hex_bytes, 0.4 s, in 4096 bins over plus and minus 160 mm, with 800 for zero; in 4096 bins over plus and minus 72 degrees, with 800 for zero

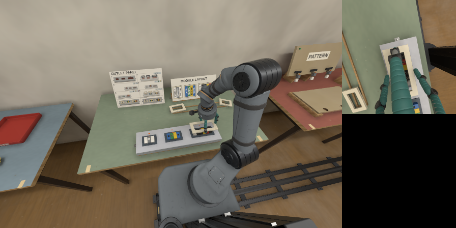R 247 649 429, 26 96 5, 62 -12 -77, 95. Base. Camera 762, 0 78 63, 100 0 0

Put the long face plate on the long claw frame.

77187082A8008008004B1800800800
